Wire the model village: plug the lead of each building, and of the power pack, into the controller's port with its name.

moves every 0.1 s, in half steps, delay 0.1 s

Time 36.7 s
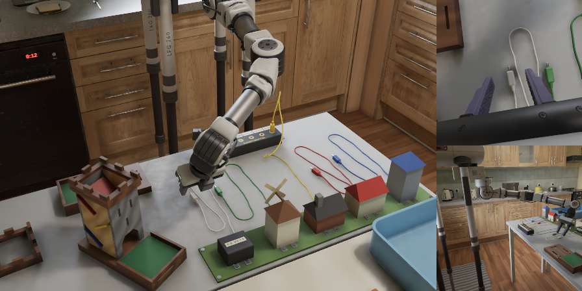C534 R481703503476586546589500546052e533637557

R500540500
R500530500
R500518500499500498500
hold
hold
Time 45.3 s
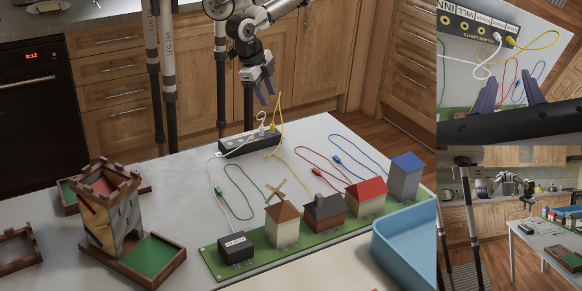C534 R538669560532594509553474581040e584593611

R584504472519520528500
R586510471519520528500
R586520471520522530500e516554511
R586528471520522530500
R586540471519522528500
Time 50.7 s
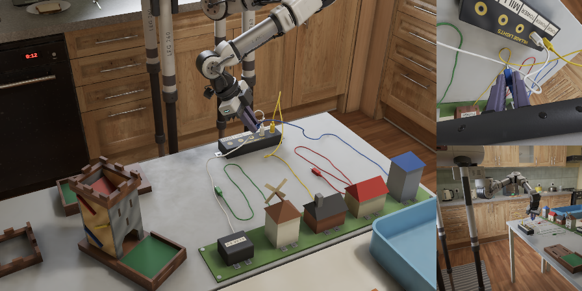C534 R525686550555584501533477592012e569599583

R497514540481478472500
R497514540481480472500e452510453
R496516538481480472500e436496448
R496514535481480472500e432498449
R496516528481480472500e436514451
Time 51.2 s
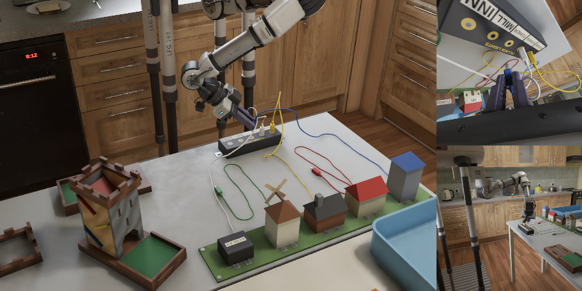C534 R525690560574567500511488599012e557600572

R496520521484480475500e436520455
R497520512486484478500e438512461
R496516505490488483500e451512472
R497510502493492490500e474510485
hold
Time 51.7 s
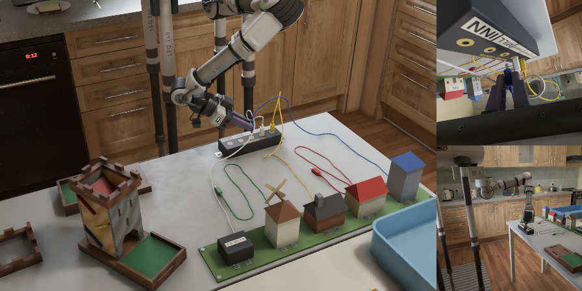C534 R524694563585552504496499600012e542603562

hold
hold
R500508500
R500516500
R500520500
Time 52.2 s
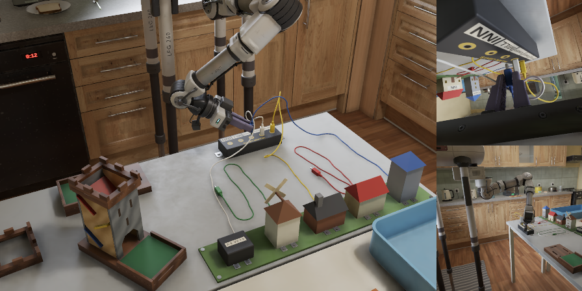C534 R524695564586552504495500600012e541604561

R500518500
R500516500
R500518500
R502522499
R502524499
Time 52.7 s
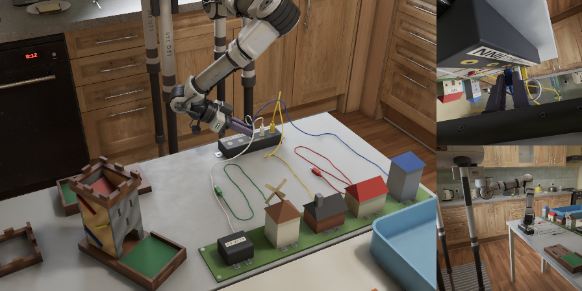C534 R524698564586551504495500600012e539607559

hold
hold
R503514500
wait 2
R502506499
R500498500
hold
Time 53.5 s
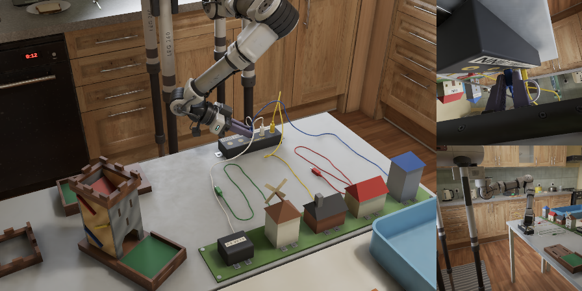C534 R524700564586550504495500600012e539609559

hold
hold
R500498500500500500528
hold
hold
hold
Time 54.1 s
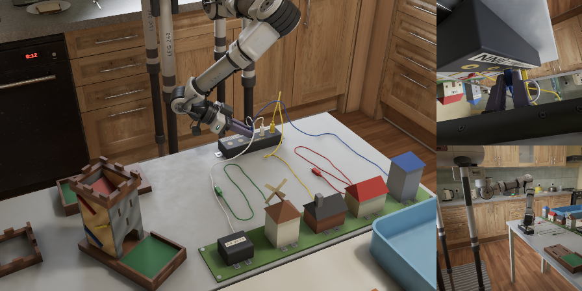C534 R524700564586552504495500600012e540608559

hold
hold
hold
hold
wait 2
R474492495506506508500
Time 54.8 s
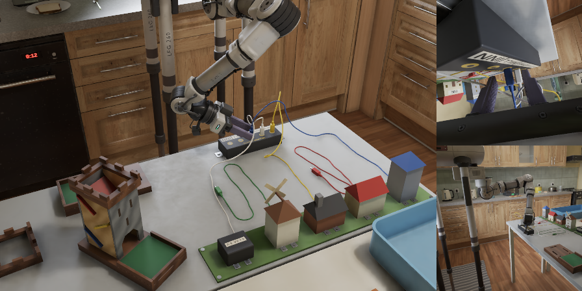C534 R524699564586552504495500600040e540608559

R450486487510510517500
R450484477515516524500
R468488471518518527500
R482490466519520528500
R486490465517520530500
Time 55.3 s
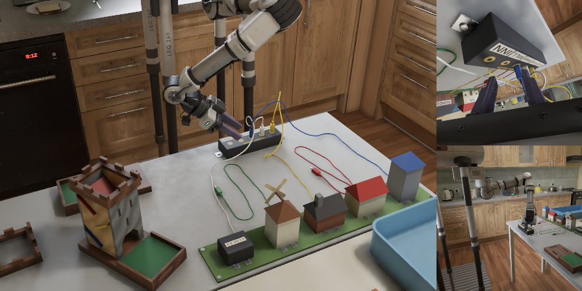C534 R515696559576565501507489599040e541603561

R488490464517520530500
R491490464518520531500
R491492464518520531500
R492492463517520530500
R490492463519520528500e543508528
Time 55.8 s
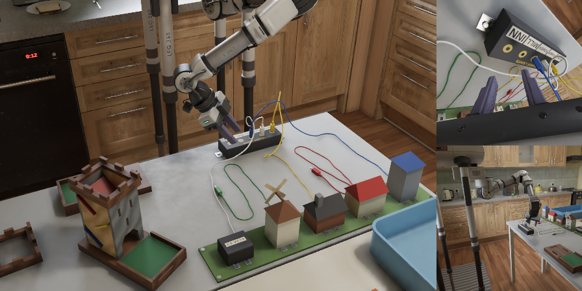C534 R512694550556583501529479593040e552598569

R490492463520520530500e543512528
R490494460518520531500
R488496457517520530500
R485498454517520530500
R485498454520520530512
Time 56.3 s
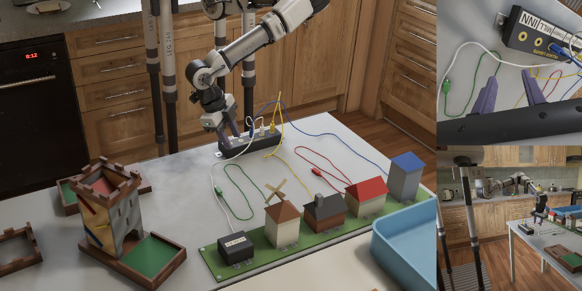C534 R509692540534594508550475583040e561600575

R484500449520520530500
R484500445519520528500
R480504440517520530500
R479506438517520530500
R478508437518520531500
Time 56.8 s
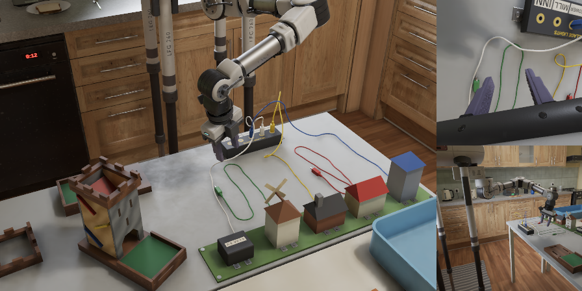C534 R504692526510597520570478568052e563609574

R479510436518520531500
R479512438517520530500
R481516444517520530500
R483522458519520528500
R487528470518520527500
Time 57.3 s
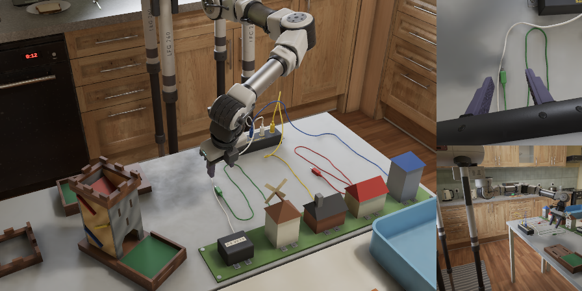C534 R499695511489593536585490552052e554623566

R490532487514518525500
R494532499511514522500
R500520503507508512500
hold
R500500500
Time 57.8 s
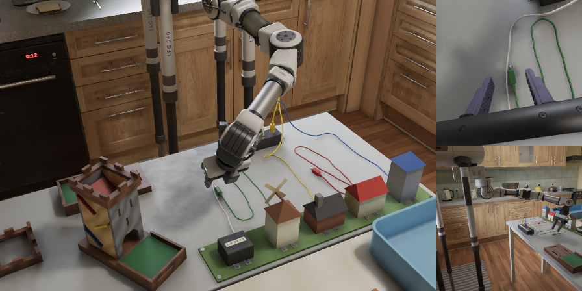C534 R498701508479586547591500541052e546633562

hold
hold
R501520502500500500468
R502540503
R501546504
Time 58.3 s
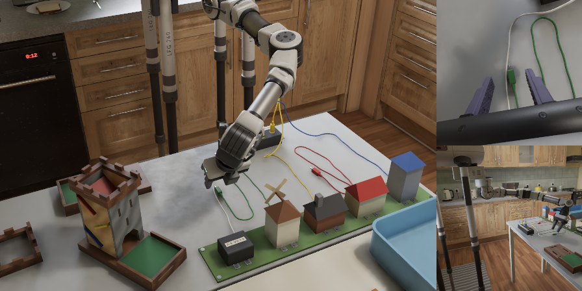C534 R498704509479586547591500541052e546634562

R501536502
R500520500
R500508500
hold
R500500500500502500480
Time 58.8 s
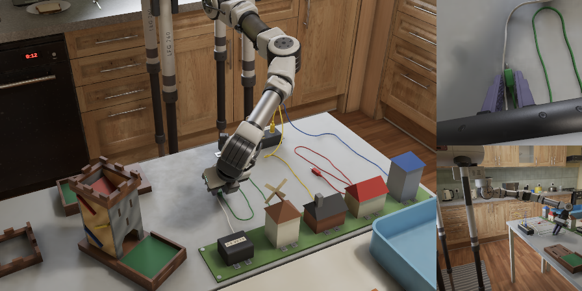C534 R498710509479586547591500541020e545638562

hold
hold
hold
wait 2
R502474499497494492500
R503448500491490484500
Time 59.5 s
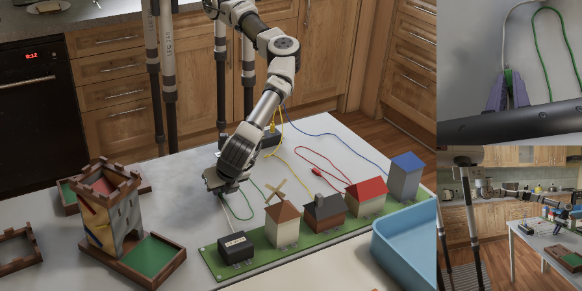C534 R498710509479586547591500540012e545638562

R505440514485484476500
R508452531482482473500
R511464544481480472500
R512472549481480472500
R512478553483480470500
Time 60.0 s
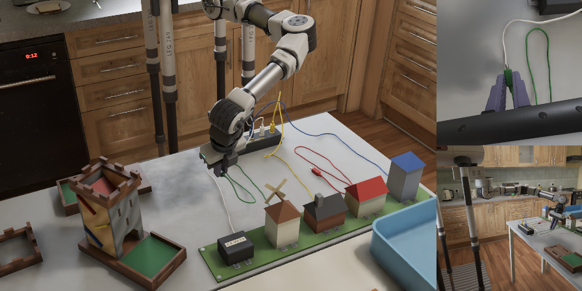C534 R500698515493594532583487554012e555625567

R514480555483480470500
R514482555480480470500
R514484555480480470500
R514486552483478470500
R516486551483478470500
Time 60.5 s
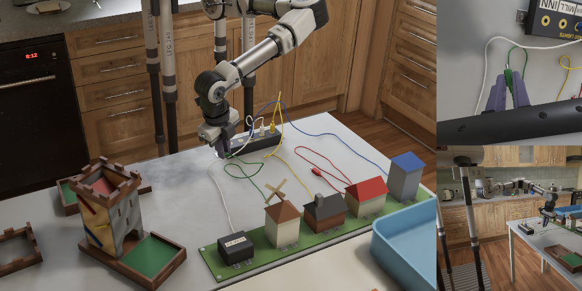C534 R503693529515597517567478571012e562611573

R516490548482480469500
R518492547482480469500
R515492544482480469500
R517492542481478472500
R517494540481480472500
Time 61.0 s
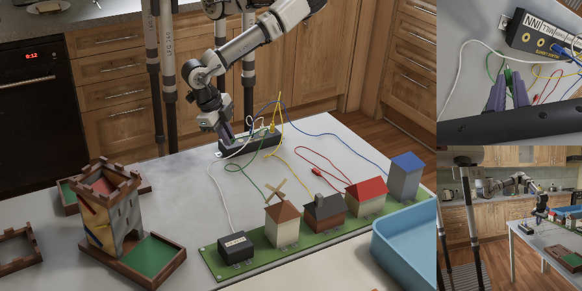C534 R507691541539592506547475585012e559600574

R520496540482480469500
R519498538482480469500
R518498537482478469500
R518500537482478469500
R516500535482480469500
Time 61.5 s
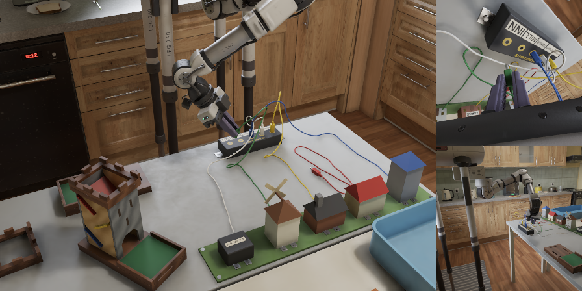C534 R512690551561579501524481595012e552595569

R515502534480480470500
R513502530480480470500
R508508527483480470500
R503514520484482472500
R500518513485484476500
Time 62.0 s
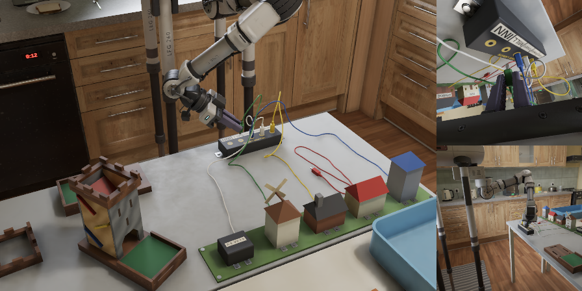C534 R515692559580561502503493600012e541599562

R499516506488486481500
R500510503494492489500
hold
hold
hold
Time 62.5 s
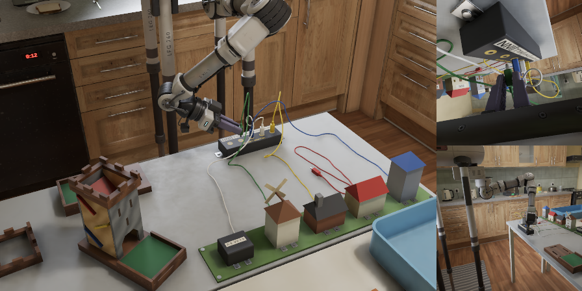C534 R515694560586551504495500600012e533605557

R499508498
R497516500498500501500
R497520500
R500518500
R500518500
R500518500
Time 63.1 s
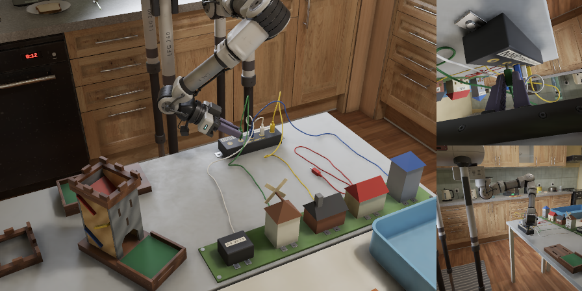C534 R515698560585552504495500600012e533607557

R498522501
R499522498
R499520498
hold
hold
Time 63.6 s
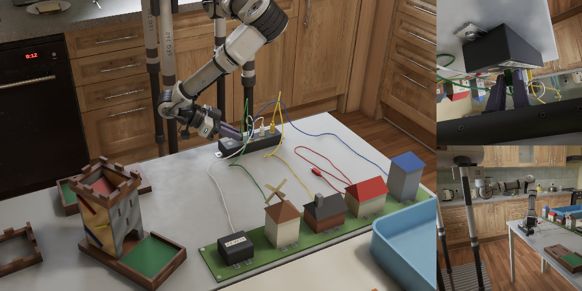C534 R515700560586550504495500600012e531610556

R499506498
R499498498
R497496500
hold
hold
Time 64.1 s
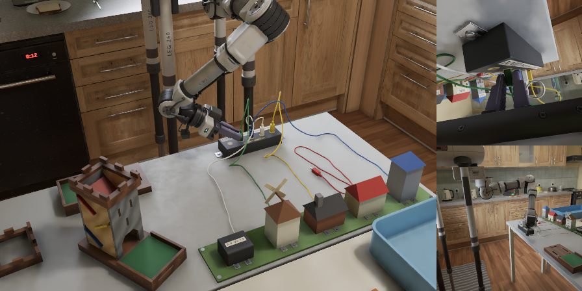C534 R515700560586552504495500600012e532609556

R497496500500500500528
hold
hold
hold
hold
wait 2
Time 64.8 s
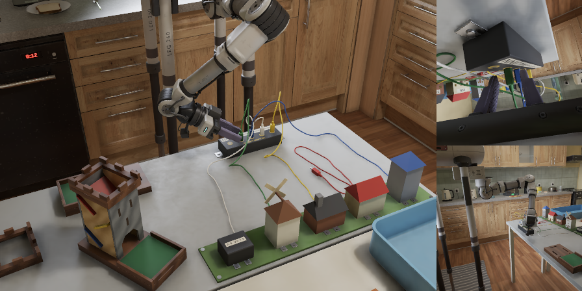C534 R515699560586552504496500600040e532609556

hold
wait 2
R470492497504504509500
R441482494509510518500
R432464496515516526500
R448450497516518528500
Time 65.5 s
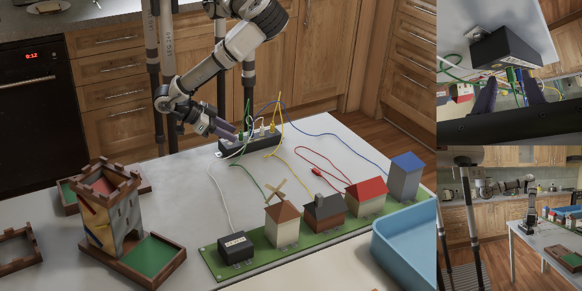C534 R511698559583555503497498600040e531607556

R466438498517520530500
R482432499516520531500
R498430497516518531500
R512432493517518530500
R527442490517518530500
